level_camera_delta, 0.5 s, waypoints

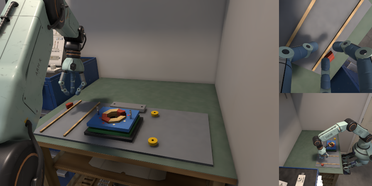R -315 304 731, -13 96 -26, -98 -8 19, 31, tips 0 -24 147, 20 12 147, -20 11 146. Base. Camera 417, -2 41 91, 100 4 0

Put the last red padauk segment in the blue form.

R443549538497478511499t500500500i500500500m500500500 B500500500
